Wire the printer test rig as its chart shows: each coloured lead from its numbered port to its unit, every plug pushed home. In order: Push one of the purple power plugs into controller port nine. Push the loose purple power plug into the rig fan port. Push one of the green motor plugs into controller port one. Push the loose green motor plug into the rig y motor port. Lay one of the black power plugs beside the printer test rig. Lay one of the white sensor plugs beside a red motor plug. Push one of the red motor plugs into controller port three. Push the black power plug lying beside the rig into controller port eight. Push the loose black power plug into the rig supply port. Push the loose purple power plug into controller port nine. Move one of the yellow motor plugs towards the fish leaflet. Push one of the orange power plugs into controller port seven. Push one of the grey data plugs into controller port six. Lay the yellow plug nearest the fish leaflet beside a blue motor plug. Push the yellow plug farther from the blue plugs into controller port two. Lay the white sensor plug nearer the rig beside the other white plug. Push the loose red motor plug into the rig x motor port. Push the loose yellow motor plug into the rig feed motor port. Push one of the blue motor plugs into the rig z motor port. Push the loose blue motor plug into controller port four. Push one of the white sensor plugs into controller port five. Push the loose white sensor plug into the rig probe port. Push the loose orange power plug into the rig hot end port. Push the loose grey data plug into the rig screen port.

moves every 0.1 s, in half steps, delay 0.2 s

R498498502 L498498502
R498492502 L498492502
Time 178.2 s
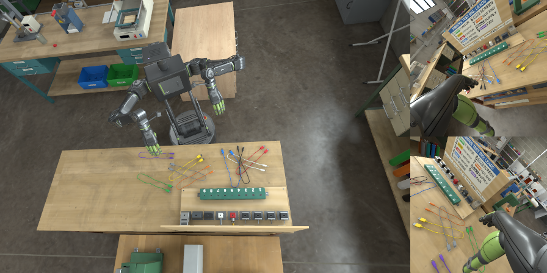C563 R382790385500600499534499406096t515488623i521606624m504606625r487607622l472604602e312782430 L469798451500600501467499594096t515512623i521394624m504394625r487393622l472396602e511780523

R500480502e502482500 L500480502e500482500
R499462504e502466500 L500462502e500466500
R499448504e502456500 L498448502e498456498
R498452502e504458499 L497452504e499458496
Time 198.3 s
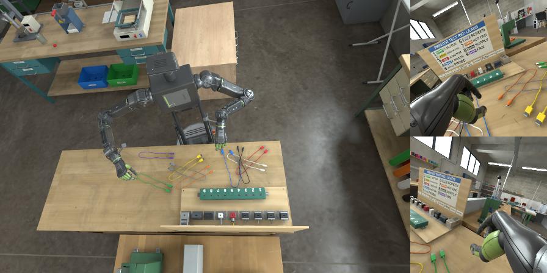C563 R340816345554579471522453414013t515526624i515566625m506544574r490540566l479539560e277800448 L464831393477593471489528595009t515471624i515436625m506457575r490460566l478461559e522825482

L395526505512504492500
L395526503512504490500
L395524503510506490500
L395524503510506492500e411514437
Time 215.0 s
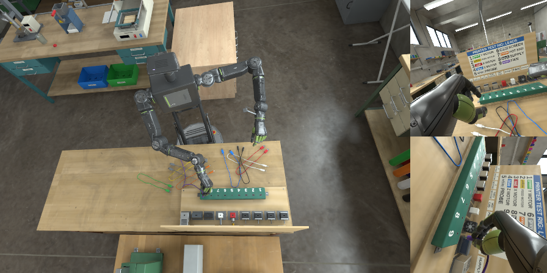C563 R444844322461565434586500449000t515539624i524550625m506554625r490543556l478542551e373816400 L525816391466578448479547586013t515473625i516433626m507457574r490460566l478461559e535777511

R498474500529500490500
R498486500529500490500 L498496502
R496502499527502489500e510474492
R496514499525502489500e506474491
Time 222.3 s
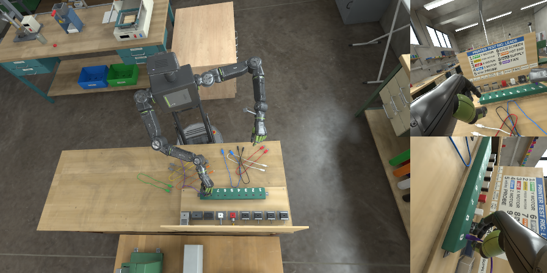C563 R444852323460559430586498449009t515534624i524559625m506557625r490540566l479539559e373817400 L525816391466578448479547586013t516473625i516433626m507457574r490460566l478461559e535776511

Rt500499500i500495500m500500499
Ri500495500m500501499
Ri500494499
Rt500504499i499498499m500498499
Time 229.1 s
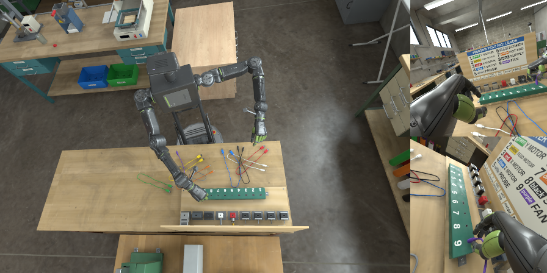C563 R443850321501600499580498440011t516532624i523559625m507558625r491540566l479539560e375800394 L525816391466578448479547586013t515473625i516433626m507457574r490460566l478461559e535776511

Ri500495500m500495500
Rt500504500i500495500m500495500
Rt500504500i500495499m500495500
Rt500504500i500494499m500495500
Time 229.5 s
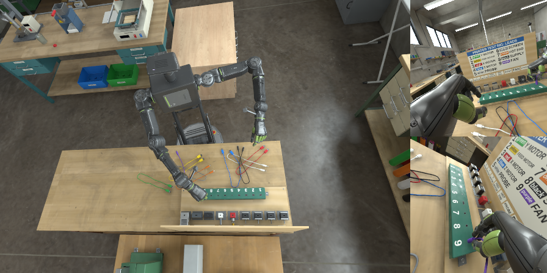C563 R443850321501600499580498440002t515536624i524554626m507552625r491540566l479539560e375800394 L525816391466578448479547586013t515473625i516433626m507457574r490460566l478461559e535776511

Ri500498499m499498499r499500499
Rt501506498i499497499m499496498r500500497l500500498
Rt501507498i499497499m499496498r500500497
Rt500505498r500500497l500500497
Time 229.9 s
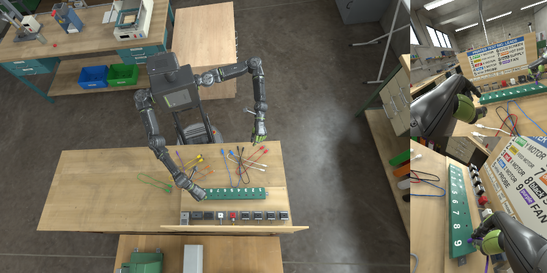C563 R443850321501600499580498440000t515538625i524549625m506549626r490540566l479539560e375800394 L525816391466578448479547586013t515473625i516433626m507457574r490460566l478461559e535776511

Rr500501498
Rr500501498l500501498
hold
hold
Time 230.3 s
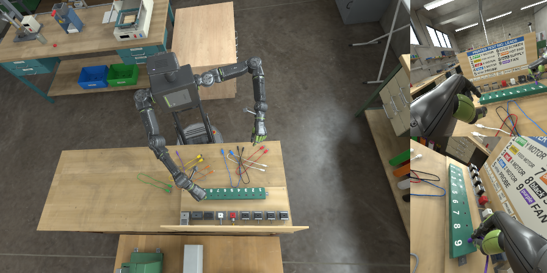C563 R443850321501600499580498440000t515540624i524547625m506546624r490541562l479540556e375800394 L525816391466578448479547586013t516473625i516433626m507457574r490460566l478461559e535776511

Rr500501499
R499496504
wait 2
R497496504
hold
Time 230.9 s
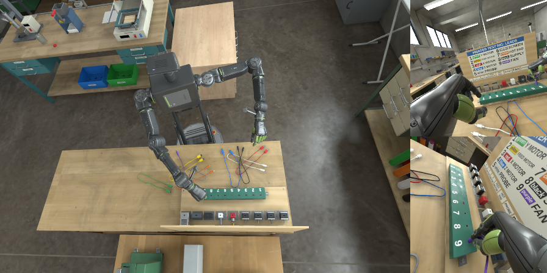C563 R443850321501600499580498440000t515540624i524547625m506546624r490542561l479540555e375800394 L525816391466578448479547586013t516473625i516433626m507457574r490460566l478461559e535776511

R495498503
R495504505
R495508505
R495512505
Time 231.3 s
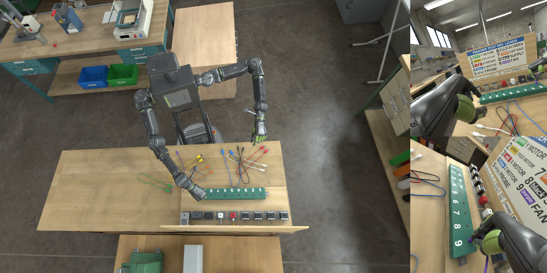C563 R443850321502600498580498440000t515541623i523547624m506546625r490542561l479540555e375801394 L525816391466578448479547586013t515473625i516433626m507457574r490460566l478461559e535776511

R495514503
R493518503
R493518503l500500499
Rt500504499r499500499
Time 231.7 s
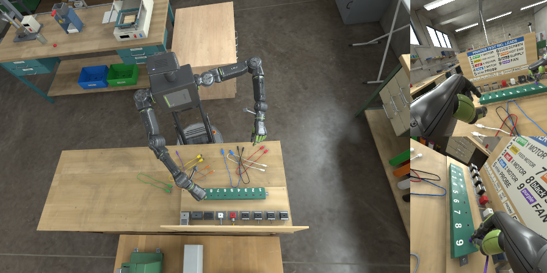C563 R443851321502600498580497440000t516540624i523546624m506545624r490542561l479540555e375802394 L525816392466578448479547586013t516473625i516433626m507457574r490460566l478461559e535776511

R493512503t500505499
R495502503r500500499l500500499
R498494502
R500488502r500500499
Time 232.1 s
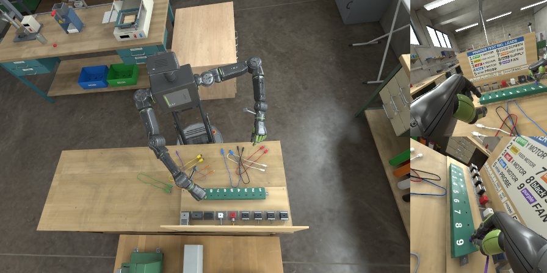C563 R443851321502600498580497440000t516540624i524547625m506545624r490541560l478540554e375802394 L525816391466578448479547586013t515473625i516433626m507457574r490460566l478461559e535777511

R500486502
Rt499503499
Rt499502499
Rr500500501
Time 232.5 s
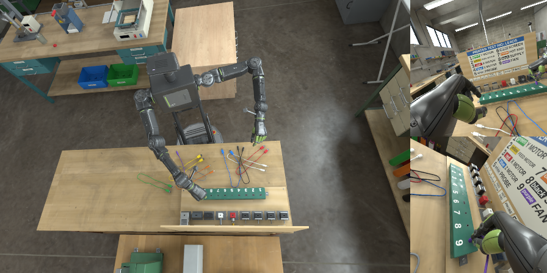C563 R443850321501600499580498440000t516541624i524547625m506546625r490541559l478540554e374801394 L525816391466578448479547586013t515473625i516433626m507457574r490460566l478461559e535776511

Rl501500501
Rt500501500i500501500m500502500
R498494502t500493501i501509502m501511501r500500502l500500502
Rt499485501i502518502m501522501
Rt499482500i501519501m500518500r500500502l500500502
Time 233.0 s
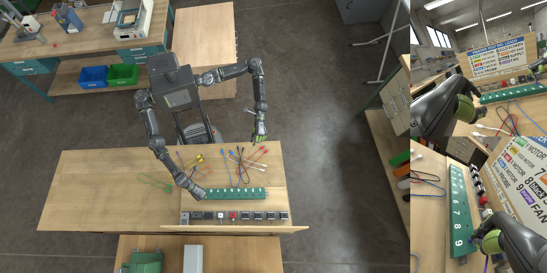C563 R443850321501600499580498440000t516541624i524548625m506547625r490541560l479540555e375801394 L525816391466578448479547586013t516473625i516433626m507457574r490460566l478461559e535776511

R497494504i500518500m500515500r500500502
R497486504t500494500i499509499r500500502l500500502
R495472503r500500502
R493454503r500500502l500500502
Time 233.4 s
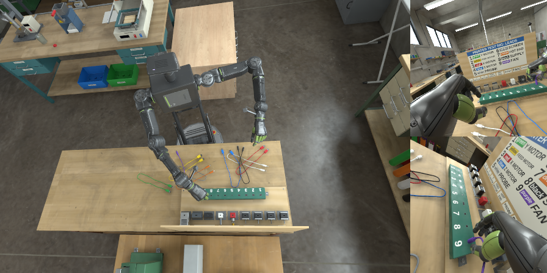C563 R443849321502600499580498440028t515524624i525568626m506567625r490541563l478540557e375801394 L525816391466578448479547586013t516473625i516433626m507457574r490460566l478461559e535776511

R480440506501502496500e466486487
R452432513502510488500r500499501
R425442519501516484500r500499501l501499501
R403458523502516482500
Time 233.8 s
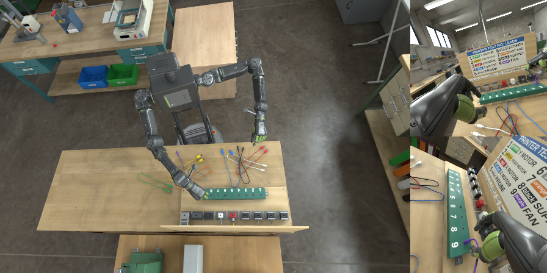C563 R441839322503600499579497439034t515522625i524571625m507571625r490541565l478540559e365799391 L526816391465578448479547586013t516473625i516433626m507457574r490460566l478461559e535776511

R392474527502516482500
R390480528502516482500
R392480529502516482500
R394480527502516482500e392516539
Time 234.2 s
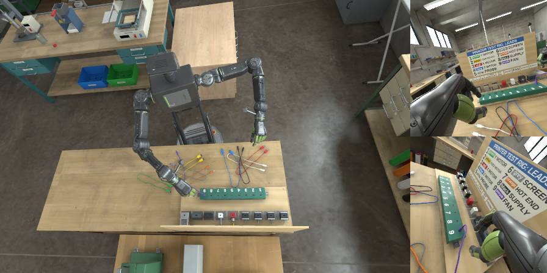C563 R424831325515599498571488431034t515522625i524571625m507571625r490540566l479539560e344806392 L525816391466578448479547586013t516473625i516433626m507457574r490460566l478461559e535776511

R392480527499516484500
R390480526499516484500
R390482526498516481500
R392482527498516481500
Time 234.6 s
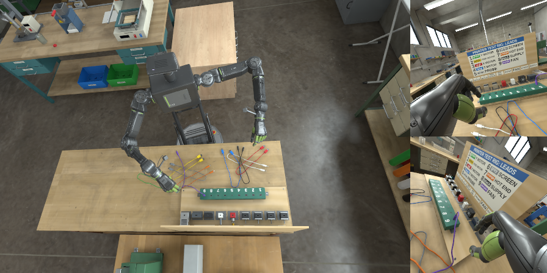C563 R402827331527596495560479423034t515522625i524571625m507571625r490540566l479539560e320810401 L525816391466578448479547586013t515473625i516433626m507457574r490460566l478461559e535776511

R392480529496516481500
R394480529495516483500
R394482527495514483500
R394482527493514482500
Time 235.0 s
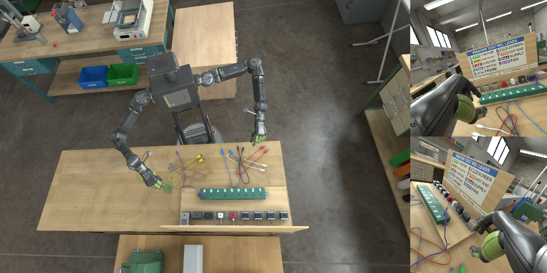C563 R379823336539591488547469417034t515522625i524571625m507571625r490540566l479539560e300810415 L525816391466578448479547586013t515473625i516433626m507457574r490460566l478461559e535776511

R399482526493514484500
R409482526493512486500
R419484524495510487500
R439486518494508489500
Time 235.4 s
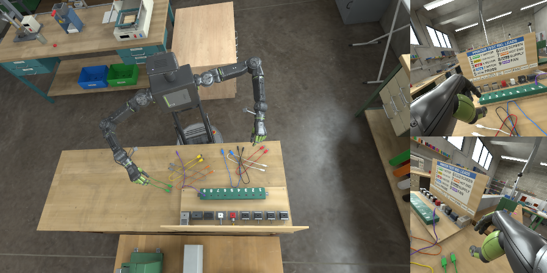C563 R357819341548585479533460414034t515522625i524571625m507571625r490540566l479539560e282799434 L525816391466578448479547586013t515473625i516433626m507457574r490460566l478461559e535777511

R457490511495508493500e487408524
R463492509497506495500
R470492506499504496500
hold
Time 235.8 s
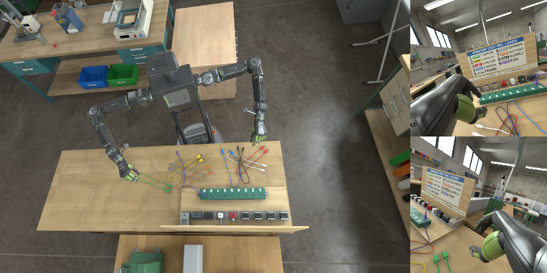C563 R344816345553580472524454414034t515522625i524571625m507571625r490540566l479539560e276777443 L525816391466578448479547586013t516473625i516433626m507457574r490460566l478461559e535777511

hold
R500500502500500500500
hold
hold
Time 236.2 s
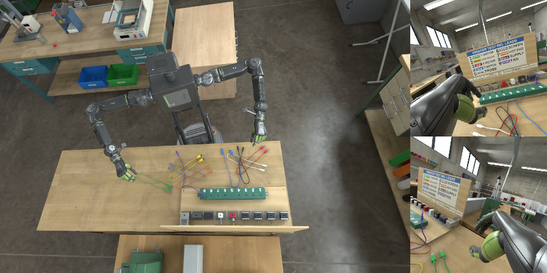C563 R340815345554579470521453414034t515522625i524571625m507571625r490540566l479539560e275773445 L525816391466578448479547586013t516473625i516433626m507457574r490460566l478461559e535777511

B500501496
B499504487
B498508476
B497511464
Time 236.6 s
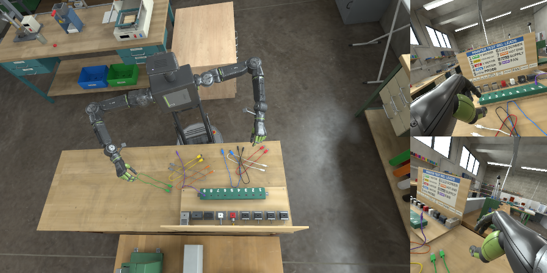C563 R338816346553579469520453414034t515522625i524571625m507571625r490540566l479539560e275773448 L524816389465579449480547586013t516473625i516433626m507457574r490460566l478461559e536777509

B497514454
B497517444
B496520436
B496522430
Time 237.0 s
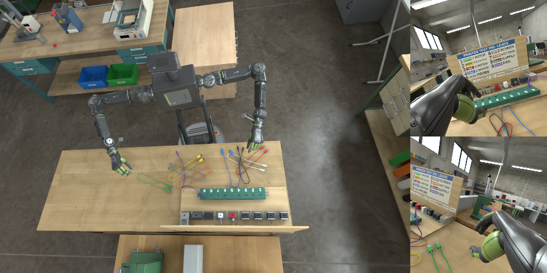C563 R325816359549579463508453412034t515522625i524571625m507571625r490540566l479539560e276773467 L515816377459578454492547588013t515473625i516433626m507457574r490460566l478461559e543777494

B496524425
B496525422
B495525421
B495524422
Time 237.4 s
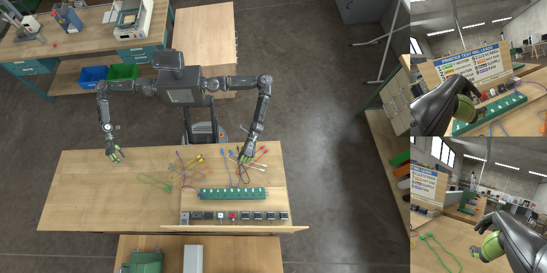C563 R308816383540579453489453412034t515522625i524571625m507571625r490540566l479539560e284773499 L497816359449578464511547587013t515473625i516433626m507457574r490460566l478461559e550777467

B496523424
B496522428
B496521434
B496518442
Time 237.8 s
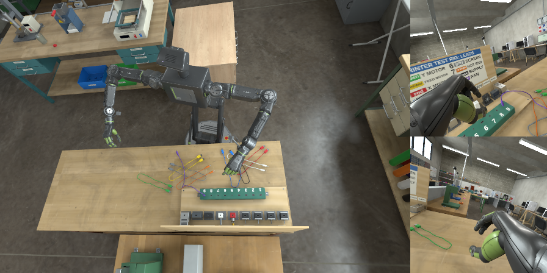C563 R296815411528579445469453417034t515522625i524571625m507571625r490540566l479539560e299773530 L475816345443578477531547583013t516473625i516433626m507457574r490460566l478461559e551777438

B497515450
B498512460
B498509471
B498505483
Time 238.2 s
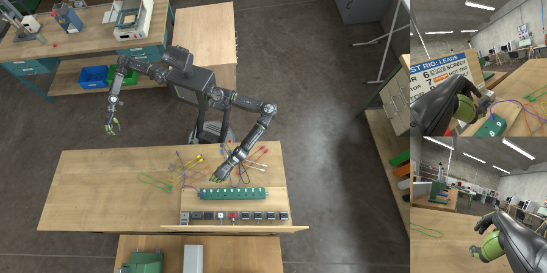C563 R292815431519579441457453423034t515522625i524571625m507571625r490540566l479539560e313773548 L458816338440578486543547577013t516473625i516433626m507457574r490460566l478461559e547777418

hold
hold
hold
hold
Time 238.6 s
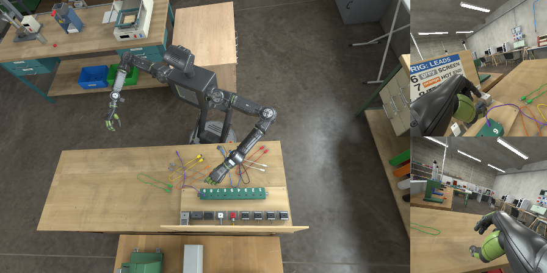C563 R291815435517579441455453424034t515522625i524571625m507571625r490540566l479539560e316773552 L455816337439578488545547576013t516473625i516433626m507457574r490460566l478461559e546777415

hold
hold
hold
Rt500495501i499507502m499494497
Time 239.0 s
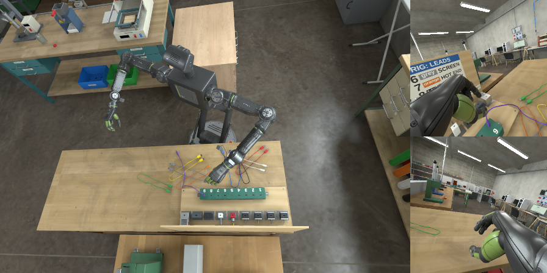C563 R291816435517579441455453424034t515522625i524571625m507571625r490540566l479539560e316773552 L454816337439578488545547576013t515473625i516433626m507457574r490460566l478461559e546777415

Rt500484502i496519502m498479483
Rt500473500i494527500m499475466
Rt500472497i493525496m501481459
Rm501492471
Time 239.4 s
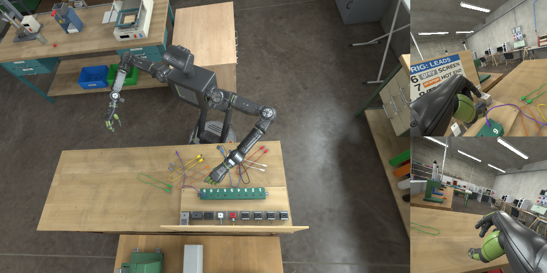C563 R291816435517579441455453424048t515507626i521590628m505551607r490540566l479539560e316773552 L454816337439578488545547576013t516473625i516433626m507457574r490460566l478461559e546777415

Ri497506498m501499485
Rm500500493
Rt500498500
hold
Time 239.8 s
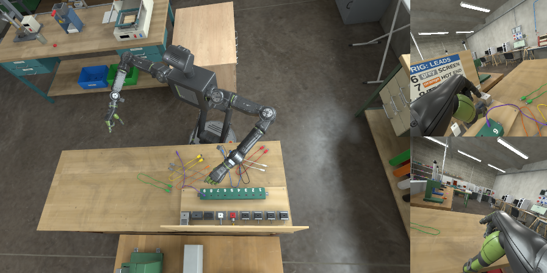C563 R291816435517579441455453424070t515489623i515603625m506544576r490540566l479539560e316773552 L455816337439578488545547576013t516473625i516433626m507457574r490460566l478461559e546777415

hold
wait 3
Re499510504
hold
hold
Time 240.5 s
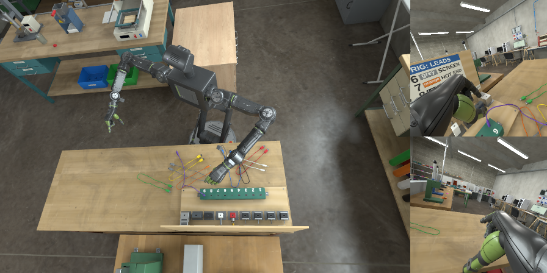C563 R291816435517579441455453424071t515487623i515605624m506543574r490540566l479539560e316773552 L455816337439578488545547576013t515473625i516433626m507457574r490460566l478461559e546777415

Re499508504
hold
hold
Re502510502 Le500498500
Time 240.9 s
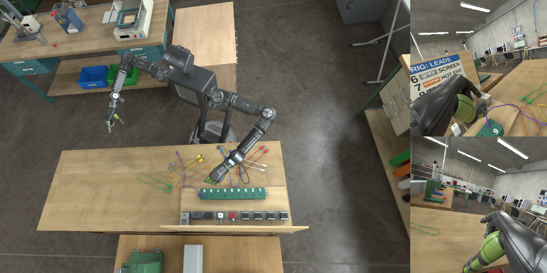C563 R291816435517579441455453424071t515487623i515605624m506543574r490540566l479539560e316776552 L454816337439578488545547576013t515473625i516433626m507457574r490460566l478461559e546777415

hold
hold
hold
hold
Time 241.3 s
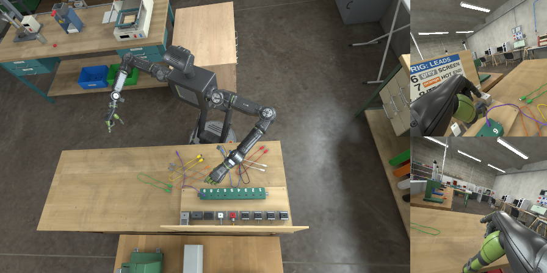C563 R291815435517579441455453424071t515487623i515605624m506543574r490540566l479539560e316777552 L455816337439579488545547576013t515473625i516433626m507457574r490460566l478461559e546777415

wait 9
R504500501t501503501i500499500
R517504497502502500500t501517501i500488501e498500502
R534508493506506501500t500516501
R543510489508508502500t500513500i500489500
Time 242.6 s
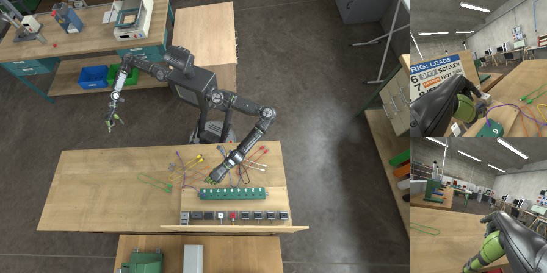C563 R291816435517579441454453424068t515489623i515602625m506543574r490540566l479539560e316777552 L455816337439578488545547576013t515473625i516433626m507457574r490460566l478461559e546777415

R548514487508508500500t500512500i500490500
R550514484506508501500t500515500i500488500e494510491
R546512485506508501500t500514500i500489500e493512486
R552516486508508500500t500511500i500489500e489516483
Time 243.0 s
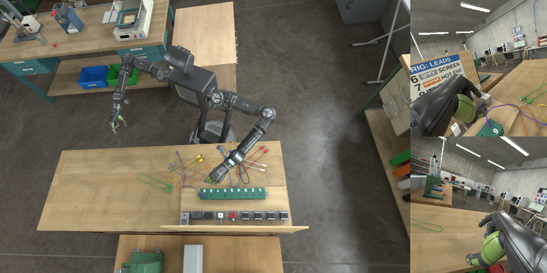C563 R300819432514582445451457424041t515509624i515586626m506543574r490540566l479539560e315778551 L455816337439578488545547576013t516473625i516433626m507457574r490460566l478461559e546777415

R572524480514512501500t500509500i500488500
R589530474516514501500t500508500i500488500e476542448
R598530469516516501500t500499500i500497500e469530424
R598528469516516503500t500504499i500494499m500500498r500500498l500500498e464502399
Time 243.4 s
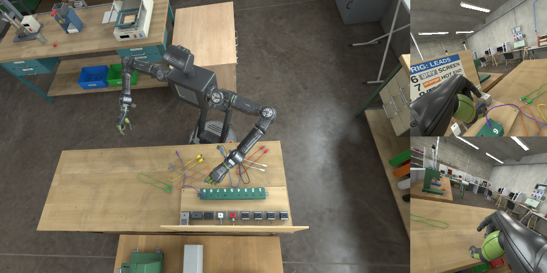C563 R311823429510586450446462425021t515522624i515574626m506543574r490540566l479539560e313782548 L455816337439578487545547576013t516473625i516433626m507457574r490460566l478461559e546776415

R600532470518516502500t500504500i500496500m501500500r500500501l500500499e463418351 Le500504500
R602534470520516502500t500504499i500495499m500500499r500500499e473416325
R608540469522520504500t500499500i500499500m500500501r500500501l500500501e489434296
R606540471523520505500t500501500i500498500e516468293
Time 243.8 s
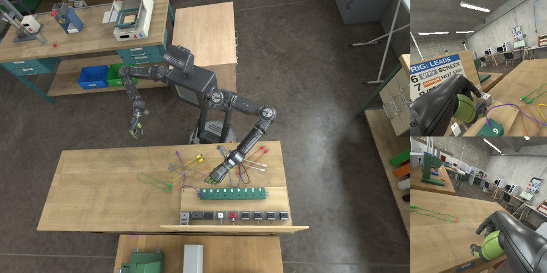C563 R330829423506590458439470427012t515527624i516566625m506543573r490540565l479539559e307784529 L455816337439579488545547576013t515473625i516433626m507457574r490460566l478461559e546776415

R602536472522516501500t500505499i500495499m500500498r500500498l500500499e535500323
R598534471521514498500t500499500i499500500m500500501r500500501l501500500e551514341
R597534473519514498500t500500501r500500501e567518353
R597534473519514498500r500500501l500500501e577516367
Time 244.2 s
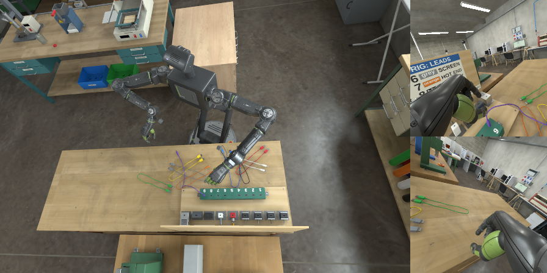C563 R355839415499596473429480432007t515530623i516561625m506543573r490540565l478539559e312777481 L455816337439578488545547576013t515473625i516433626m507457574r490460566l478461559e546777415

R598534471519514498500e584520383
R596534471519512498500i500501500
R594538472519512498500
R583542476517512497500
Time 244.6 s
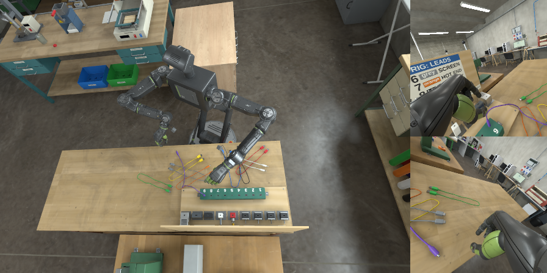C563 R373845410498599485423489437009t515529625i515564625m506543575r490540566l479539559e325780460 L455816337439578488545547576013t516473625i516433626m507457574r490460566l478461559e546777415

R552546486513510497500e559536461
R524542495509506496500e532524482
R506524499
R500506502
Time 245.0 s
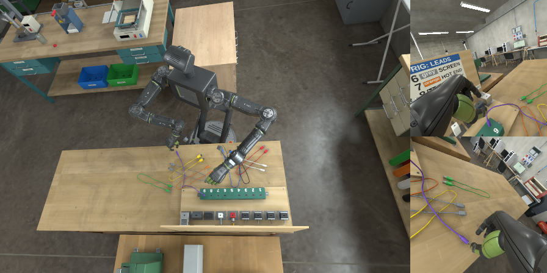C563 R390855405499600498418498444010t515529625i515564625m506543575r490540566l478539560e342788447 L455816337439578488545547576013t515473625i516433626m507457574r490460566l478461559e546777415

R497498504500500500500
hold
R500498502
hold
